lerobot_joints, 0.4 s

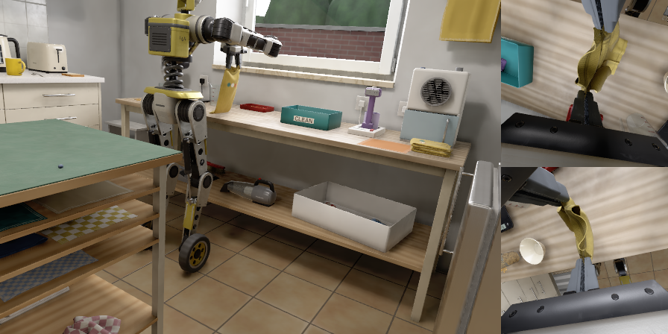R joints 78 25 -70 115 78 -97 91, 386 -23 1065, 15 18 -97, -7 -98 -19, 3. L joints 91 12 -84 75 92 -87 -114, 501 -17 1063, 3 -17 -98, -5 98 -17, 3. Torso joints 476. Base. Camera -1413 -1326 1121, 82 50 -28, 54 -84 8
{"right_j1.pos": 78.0, "right_j2.pos": 25.4, "right_j3.pos": -69.6, "right_j4.pos": 115.3, "right_j5.pos": 78.1, "right_j6.pos": -97.5, "right_j7.pos": 90.6, "right_grip.pos": 3, "left_j1.pos": 90.9, "left_j2.pos": 12.0, "left_j3.pos": -83.7, "left_j4.pos": 74.9, "left_j5.pos": 91.9, "left_j6.pos": -86.7, "left_j7.pos": -114.2, "left_grip.pos": 3, "t1.pos": 476.4, "forward.pos": 0.0, "left.pos": 0.0, "turn_left.pos": 0.0}

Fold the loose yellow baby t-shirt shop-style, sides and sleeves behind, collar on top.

{"right_j1.pos": 78.3, "right_j2.pos": 25.4, "right_j3.pos": -69.0, "right_j4.pos": 115.2, "right_j5.pos": 78.7, "right_j6.pos": -97.5, "right_j7.pos": 90.1, "right_grip.pos": 1, "left_j1.pos": 91.2, "left_j2.pos": 12.7, "left_j3.pos": -83.2, "left_j4.pos": 75.7, "left_j5.pos": 92.0, "left_j6.pos": -86.5, "left_j7.pos": -114.1, "left_grip.pos": 0, "t1.pos": 476.2, "forward.pos": -0.2, "left.pos": 0.0, "turn_left.pos": 0.0}
